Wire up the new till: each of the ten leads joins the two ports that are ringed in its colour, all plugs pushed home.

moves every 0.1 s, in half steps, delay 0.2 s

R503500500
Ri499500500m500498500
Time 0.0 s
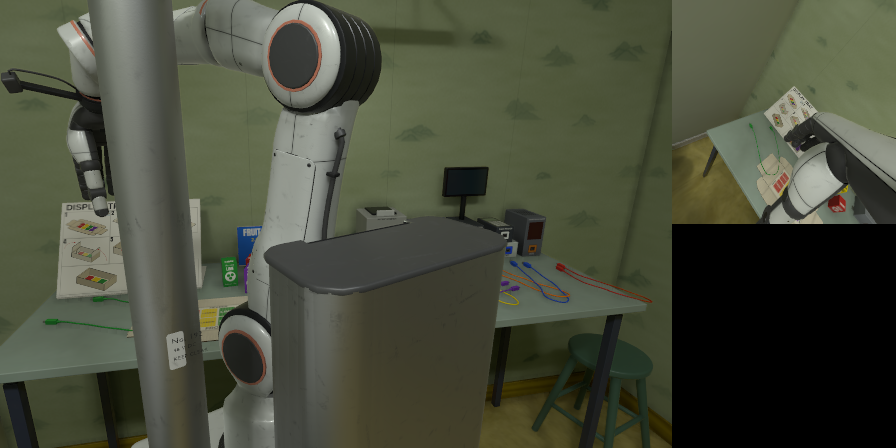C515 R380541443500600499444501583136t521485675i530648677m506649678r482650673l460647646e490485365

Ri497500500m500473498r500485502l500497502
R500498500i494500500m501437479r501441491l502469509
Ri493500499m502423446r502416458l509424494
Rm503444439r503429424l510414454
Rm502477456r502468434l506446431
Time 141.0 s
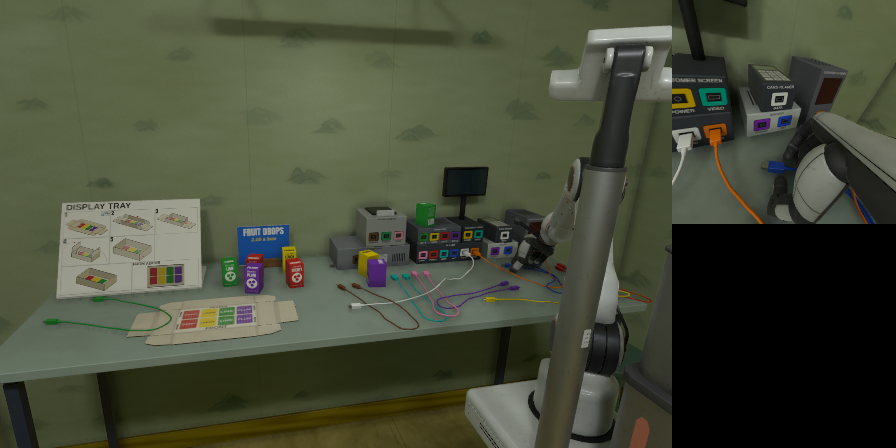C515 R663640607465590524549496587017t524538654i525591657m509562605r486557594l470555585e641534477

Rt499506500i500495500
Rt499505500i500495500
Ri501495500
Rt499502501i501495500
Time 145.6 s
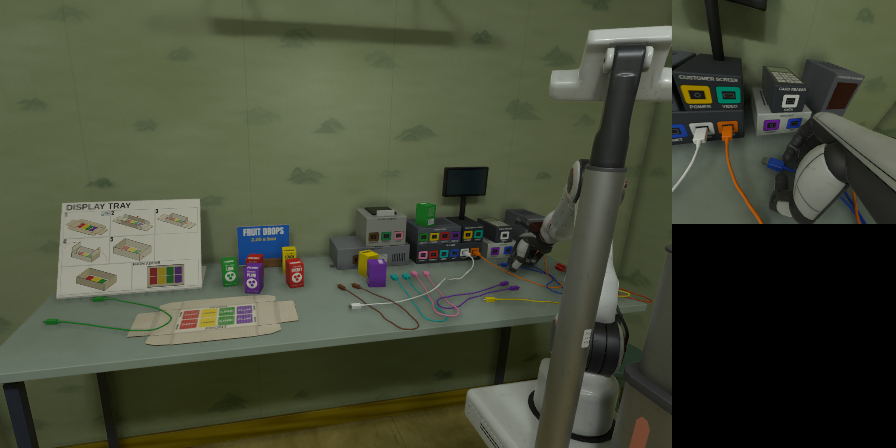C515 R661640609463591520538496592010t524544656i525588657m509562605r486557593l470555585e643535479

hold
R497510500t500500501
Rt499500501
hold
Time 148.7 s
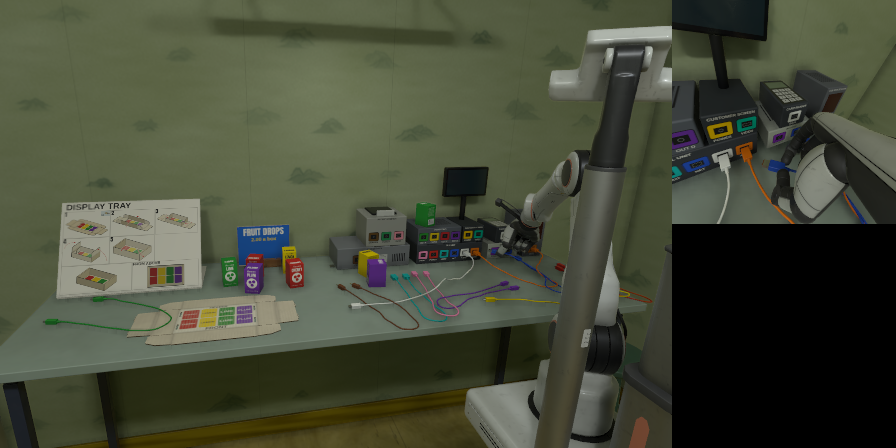C515 R649627607466591524558500582001t524550654i526581657m509564589r485561579l469559572e633529469

R470498493500522500500
R468500491500524500500
R466500491500526500500
R460498490499530498500
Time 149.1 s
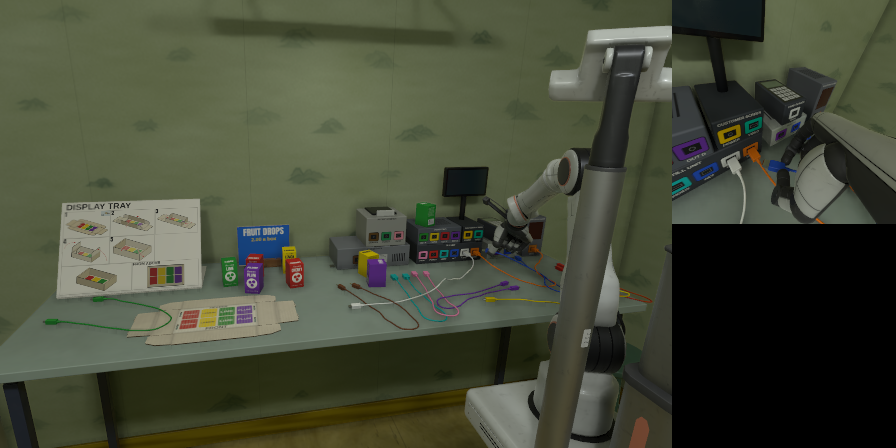C515 R642626606470591530572500570001t524550654i526581657m509564589r485561579l469559572e629527466

R456498491499534498500
R451498492500536500500
R450500490500536500500
R449504489500536500500
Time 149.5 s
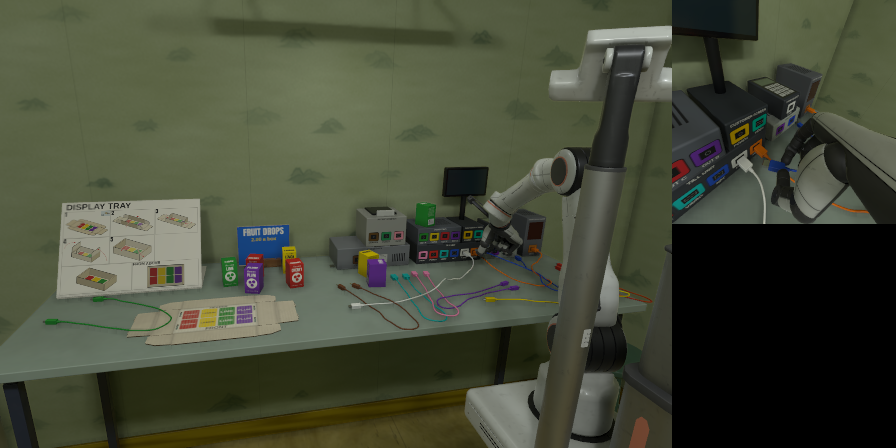C515 R634626604478591535585500552001t524550654i526581657m509564589r485561579l469559572e625527466

R447510490498534501500
R448518492500530503500
R452526494501524502500
R464530499501518502500t505524487
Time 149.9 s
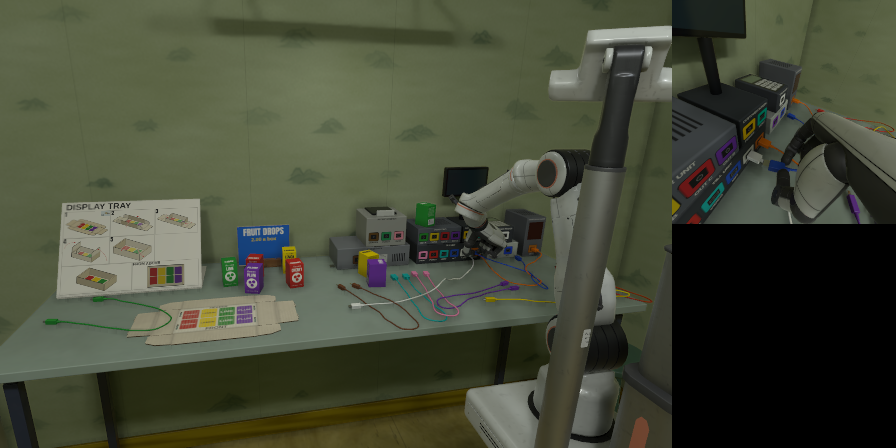C515 R624627603489591541596499528001t524550654i526581657m509564589r485561579l469559572e619529470

R476528508500510503500
R490518510
R498506507
R501498504t505522488i504478486
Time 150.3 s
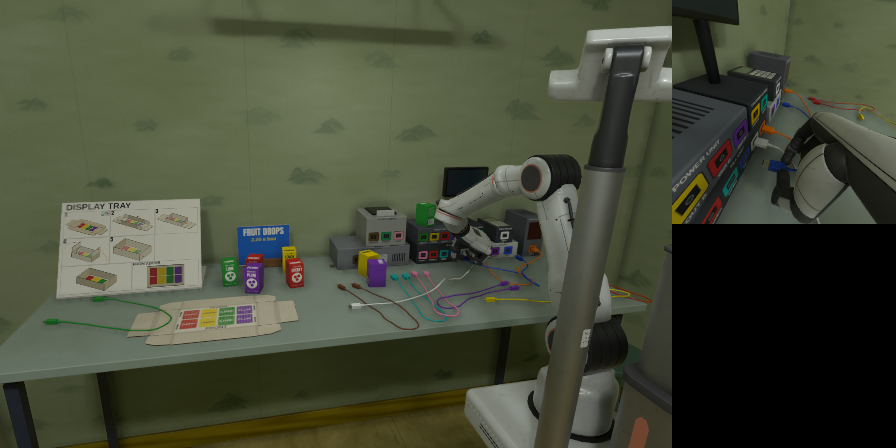C515 R616633603494590543599500514001t524550654i526581657m509564589r485561579l469559572e614532476

R500498503t505518491i504482489m500500498r500501498l500501499
Rt504513494i502486492m500501497r500501497l500501498
Rt503510496i501489494m500500498r500501498
Ri502490494m500500501r500501500l501500500
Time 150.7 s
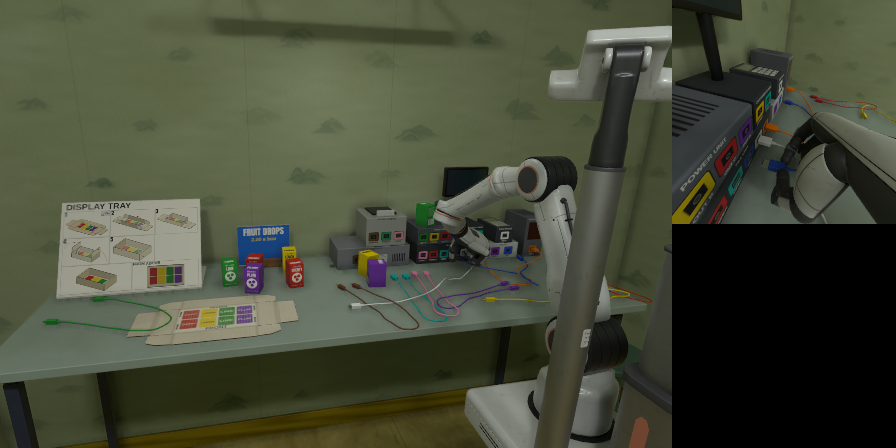C515 R615634605493590543599501514001t525550654i527581657m509564588r485561579l468560572e614533478

R502498499r500500501l501499501
hold
R502498499500502500500
hold
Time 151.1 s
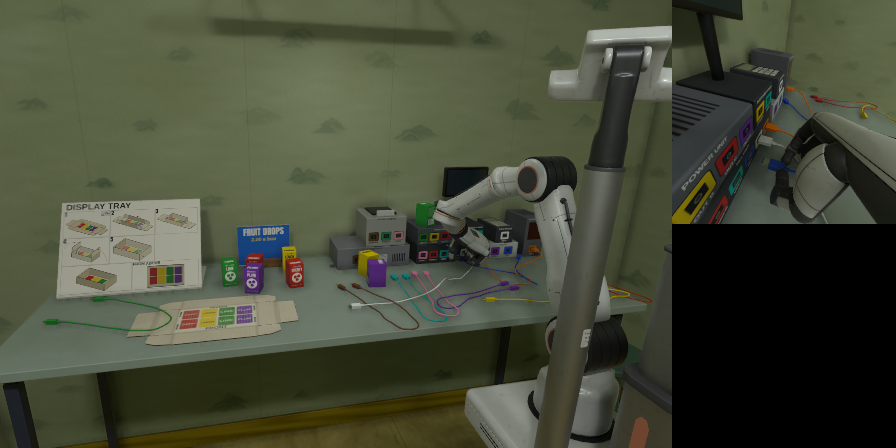C515 R615634605493590542599501514002t526550654i526581657m509565588r486562578l468560571e614533478

R500498503500500500500
R498496511500496500500
R499494518500494500500
R500494520
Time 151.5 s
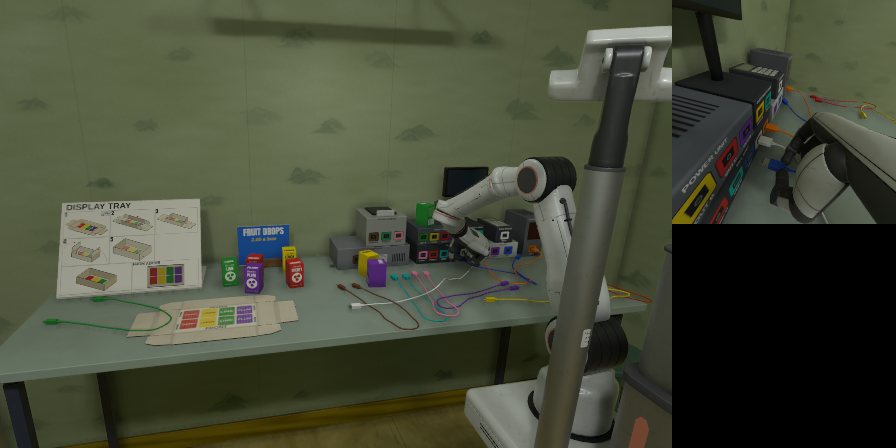C515 R615634605494590542599501513002t526550654i526581657m509565588r486561578l468560571e613534478

R499496518
R498498514
R498498511
R499498508
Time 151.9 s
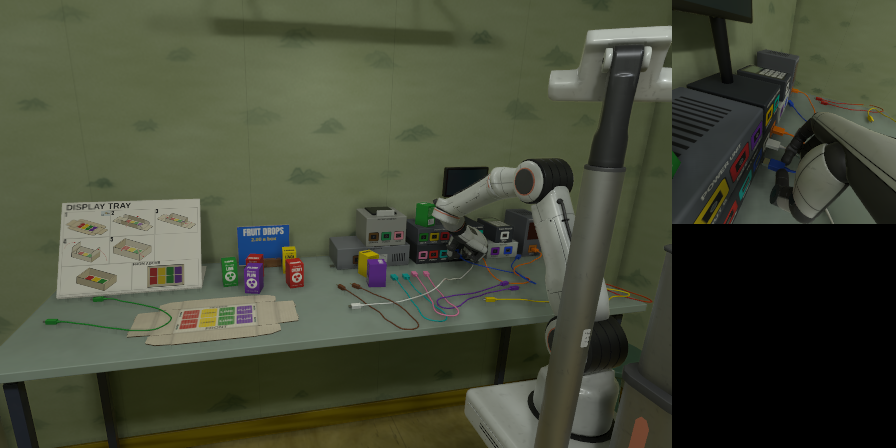C515 R615633609492590542599501516002t526550654i526581657m509565588r486561578l468560571e613535481

R499498508
R499498506
hold
hold
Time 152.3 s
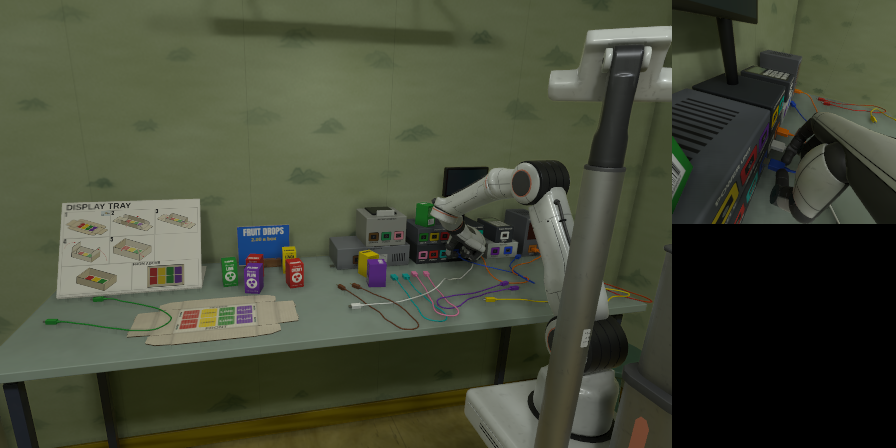C515 R614633612492590542599501516002t526550654i526581656m509565588r486561578l468560571e613536483

R498498501503502500500t502513494i502487494m500499501r500500501l501500501
Rt503516492i503485492
R500498500500500500500t503518491i504483490
Rt503521489i504480488
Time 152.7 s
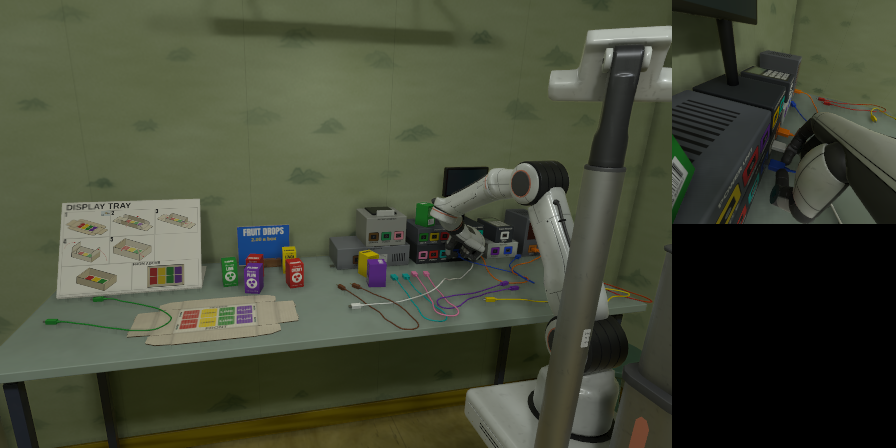C515 R614633612493590543599501515001t526550654i526581657m509564588r486561579l469560572e613536483

Rt503523488i503477486
Rt503523487i501476484
Rt503521488i502478486r499500499
Rt503518491i503482490m500501499r499501499l500500499
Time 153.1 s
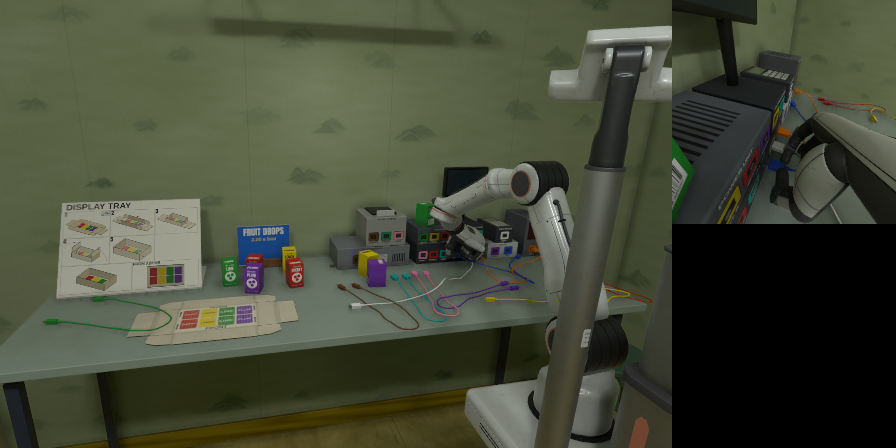C515 R614633612493590543599501515001t526551654i527581657m509564589r486561580l469560572e613537483

Rt503514493i503486492m500501498r500501498
Rt502511495i502489494m500501499
Rt502510495
R500498500r499500500
R500498503500500497500i502490495m500499501l501500501
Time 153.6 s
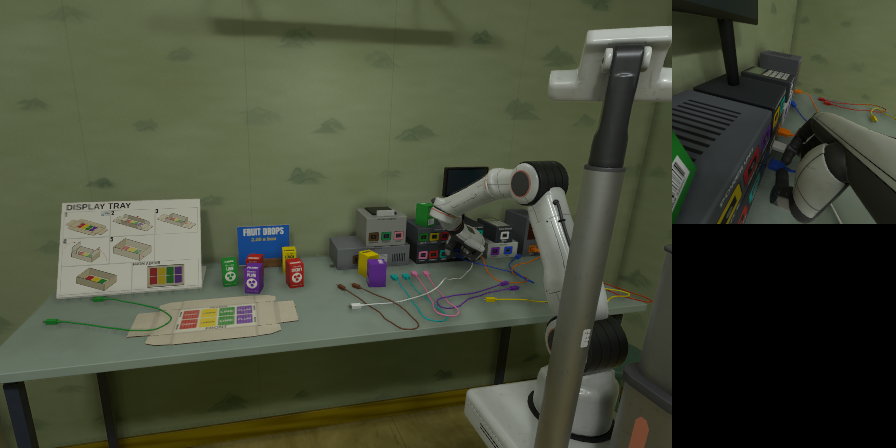C515 R614633612493590543599501516001t526550654i526581657m509565587r486562578l468560571e612537483

R496500505501500494500t502512494i502489494r500500501
R496498508502502489500t503514493i503486492
R496498505503502485500t502517492i503484491
R496498505503502488500t503519490i504481489
R498500507t503522489i504479488
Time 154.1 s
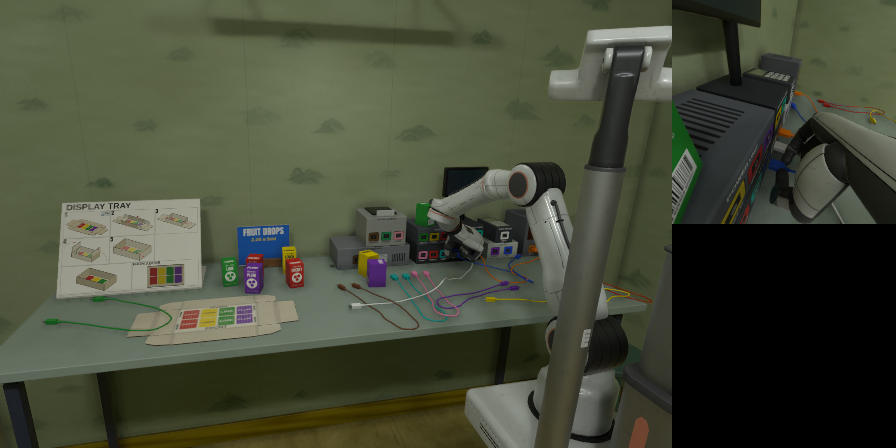C515 R614633613497590543599496515001t526550654i526581657m509564588r486562579l468560572e611538485

R499498508500502500500t504524487i505477485
R498498511500502500500
R497498512
R495498514
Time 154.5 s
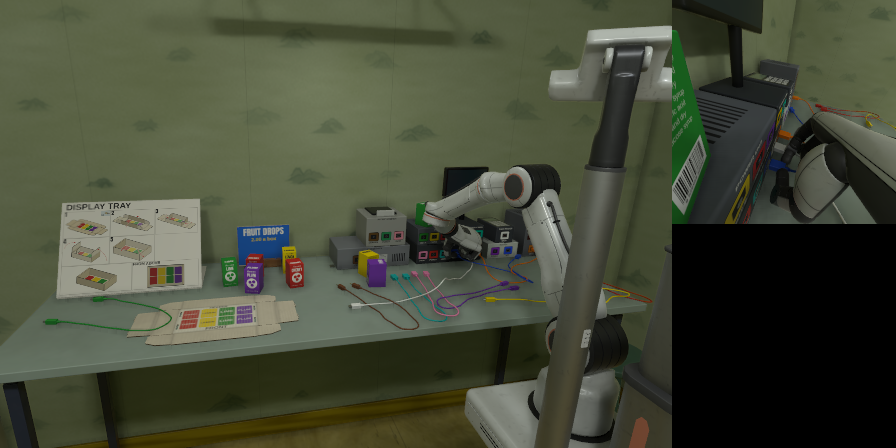C515 R614633614502590544599491513001t526550653i527581657m509564588r486562579l468560572e610539486

R497498515500500500500t503523488i505476485
R495498516
R497498512499500498500
R496498511
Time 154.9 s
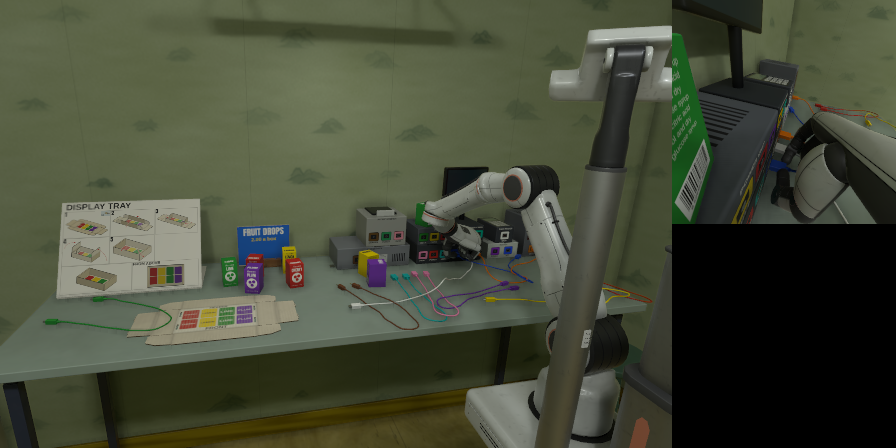C515 R614633614502590544599492512001t525550653i526581657m509564588r486562579l468560572e609540487

hold
hold
R498498504
R499498498500496500500
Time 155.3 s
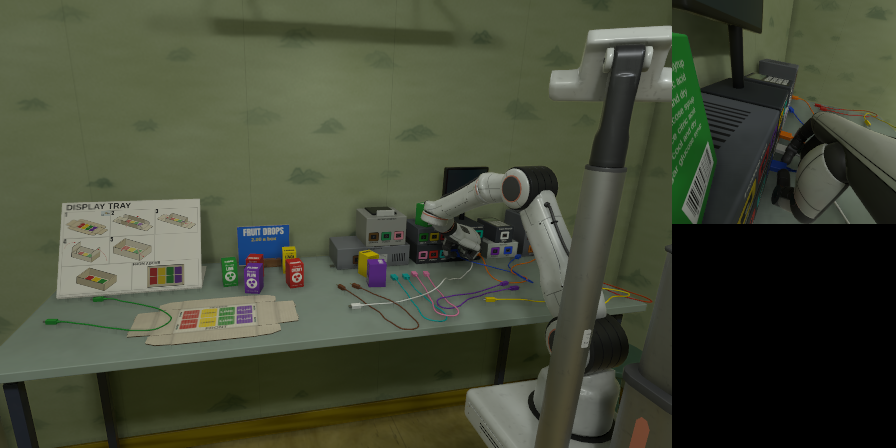C515 R614633615503590544599492511001t524551653i526582657m509564588r486562579l468560572e609540488

R499498496500494500500
R499498496499496498500
R498498501499500498500
R496498508499504498500
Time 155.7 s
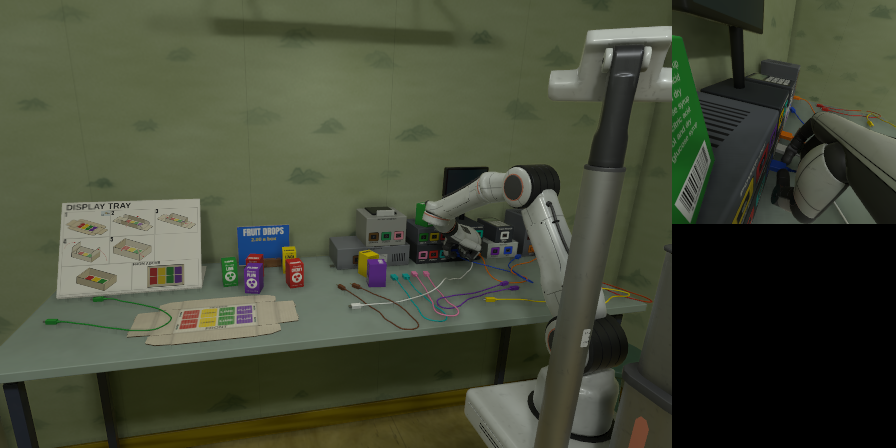C515 R614633615501590545599492514001t524550653i526581657m509564588r486562579l468560572e610539487

R494498512
R495498516
hold
hold
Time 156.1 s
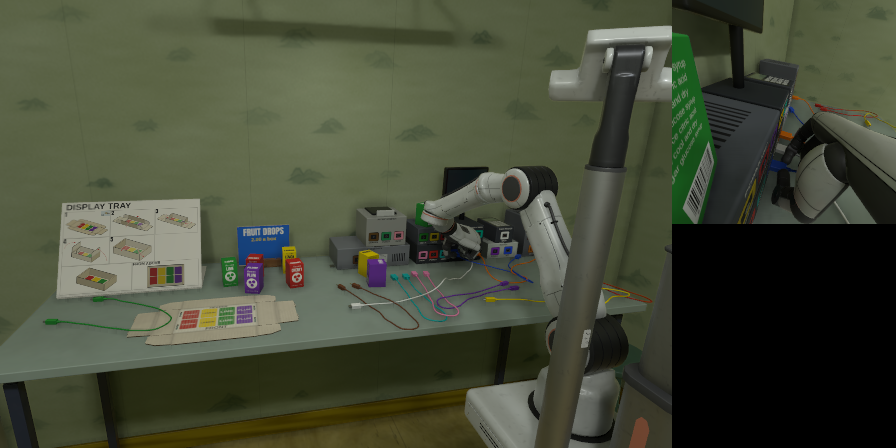C515 R614633615503590544599492511001t524551653i526582657m509564588r486562579l468560572e609540488

hold
Rt503512495i503487493
R493498510500496497500t501500500i500499500
Rt500499500i500501500
R495498506t501498500i500501500
R498496501500498500500t500497500i500501499
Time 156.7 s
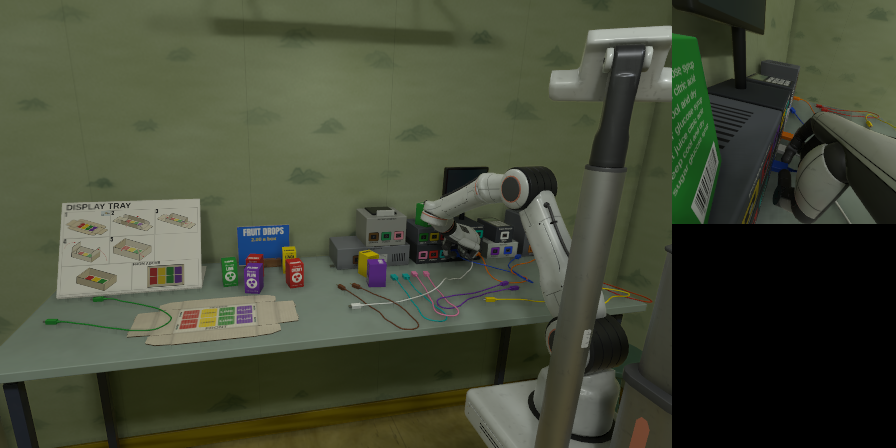C515 R613633616503590544599491512001t522551653i526583658m509564588r486562579l468560572e609541488

R499492498t500496500i500502499
R499482496i499504499m500498506r500497504l501498504
R501472492t501498501i499504499m500497510r500498504
R506464478498500504500m500499512r500497509l501497508
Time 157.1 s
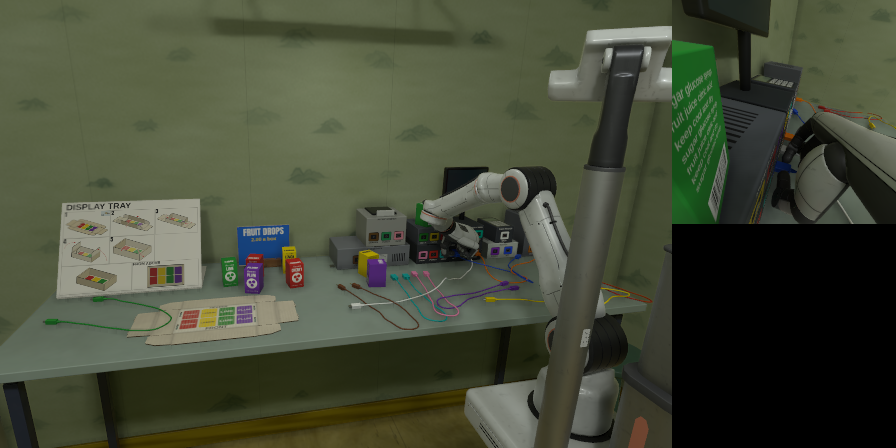C515 R613632617502590544599491514006t523547653i525586657m509564589r486562579l469560572e609541488

R511462464496498508500t502499501i500500499m499500509r500499506l500499505
R512466456496496508500i500499500m499501507l500500505
R512476456496496508500m500500503r500500503l501500502
R509488468496498508500m500500503r500500503l501500502
